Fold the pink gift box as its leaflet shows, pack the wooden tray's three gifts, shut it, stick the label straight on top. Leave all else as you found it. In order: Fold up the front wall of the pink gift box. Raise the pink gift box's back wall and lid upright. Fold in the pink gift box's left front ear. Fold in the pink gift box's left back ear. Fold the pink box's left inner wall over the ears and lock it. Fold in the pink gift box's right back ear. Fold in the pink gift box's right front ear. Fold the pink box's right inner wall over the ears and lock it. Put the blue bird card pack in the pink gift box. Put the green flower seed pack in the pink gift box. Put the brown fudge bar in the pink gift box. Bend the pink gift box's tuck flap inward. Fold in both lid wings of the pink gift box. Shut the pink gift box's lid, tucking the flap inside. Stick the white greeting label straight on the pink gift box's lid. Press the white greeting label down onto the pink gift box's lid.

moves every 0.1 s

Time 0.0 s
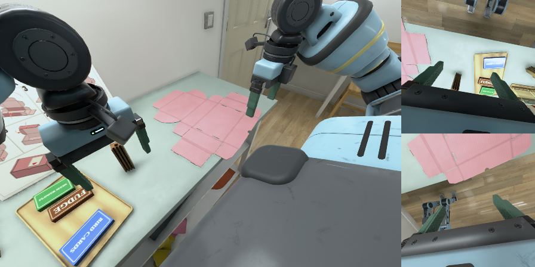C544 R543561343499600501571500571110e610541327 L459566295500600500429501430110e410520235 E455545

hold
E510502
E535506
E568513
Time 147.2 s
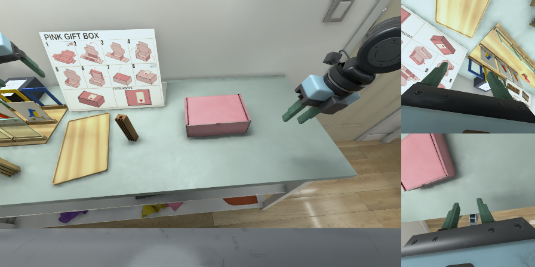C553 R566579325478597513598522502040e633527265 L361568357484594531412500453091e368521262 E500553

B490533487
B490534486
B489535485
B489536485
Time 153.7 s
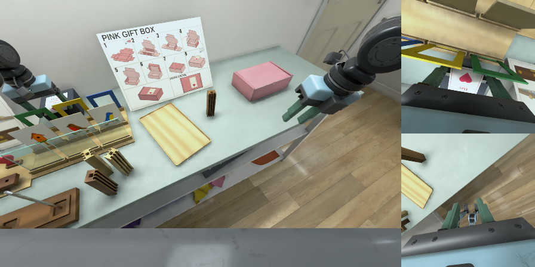C553 R566579325478597513598521502040e632527264 L361603356498600503411500454088e379536280 E500553

hold
L500500500500500500497
L500500500500500500496
hold
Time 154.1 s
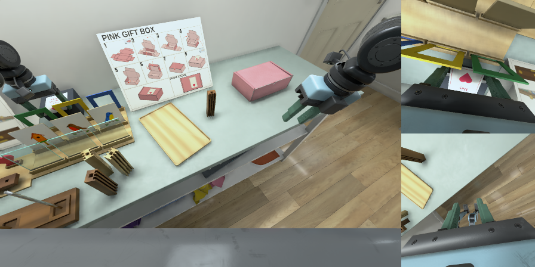C553 R566579325478597513598522502040e632527264 L361603356498600503411500454084e379536280 E500553

L500500500500500500497
hold
L500500500500500500497
hold
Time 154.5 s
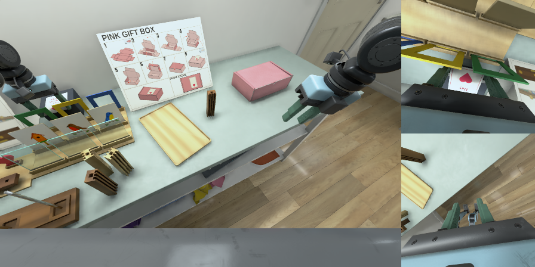C553 R566579325478597513598522502040e632527264 L361603356498600503411500454078e379536280 E500553

L500500500500500500497
hold
L500500500500500500497
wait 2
L500500500500500500496
L500500500500500500509
hold
L500497500
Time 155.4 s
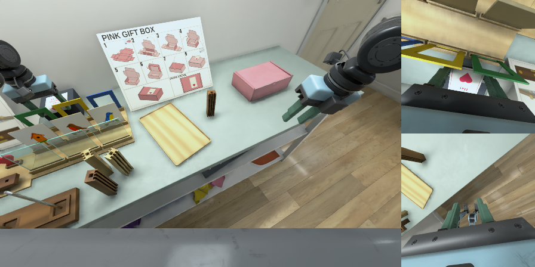C553 R566579325478597513598522502040e632527264 L361603356498600503411500454076e379536280 E500553

L500494500
L500492500
L500494500500500500497
L500496500500500500496
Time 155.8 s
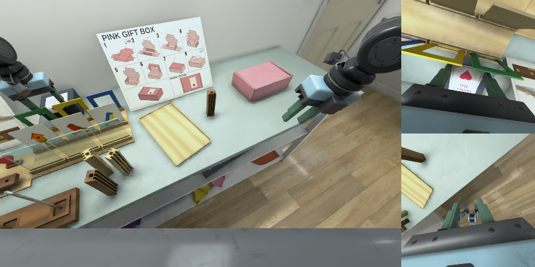C553 R566579325478597513598522502040e632527264 L361600356498600503411500454071e379535280 E500553

hold
L500500500500500500497
hold
hold
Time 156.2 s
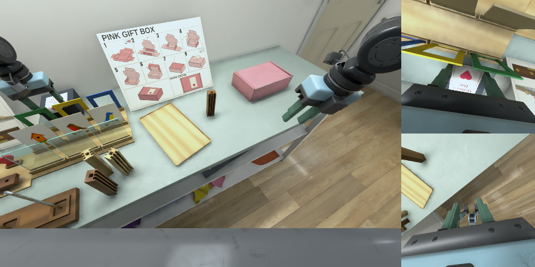C553 R566579325478597513598522502040e632527264 L361600356498600503411500454068e379535280 E500553

hold
hold
L500500500500500500497
L500500501500500500509
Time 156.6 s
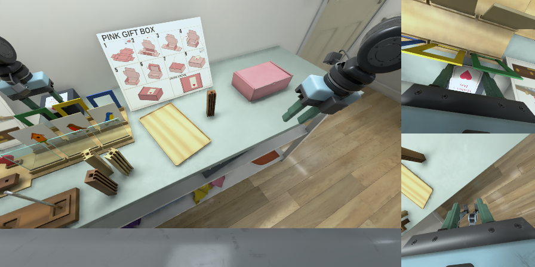C553 R566579325478597513598522502040e632527264 L361600356498600503411500454065e379535280 E500553

L500499501500500500497
hold
L500499500500500500497
L500499500
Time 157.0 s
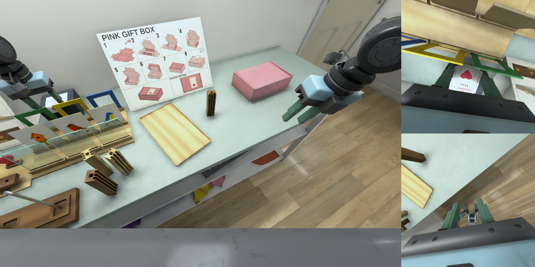C553 R566579325478597513598522502040e632527264 L361599356498600503411500454059e379535280 E500553

L500499500500500500497
hold
L500500500500500500497
hold
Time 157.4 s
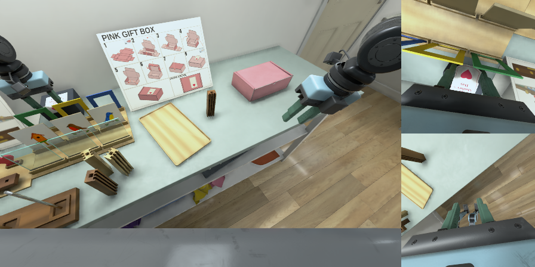C553 R566579325478597513598522502040e632527264 L361599357498600503411500454053e379535280 E500553

hold
hold
L501501500500500500504
L503502500500500500508
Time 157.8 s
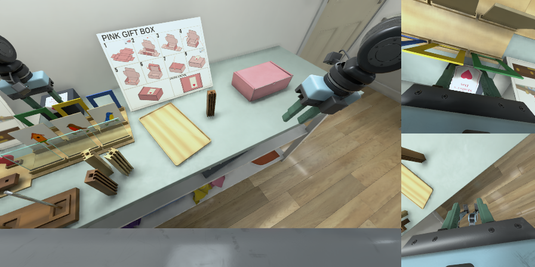C553 R566579325478597513598522502040e632527264 L361599357498600503411500454061e379535280 E500553

L504503501
L503502501500500500504
L503501502
L503500502
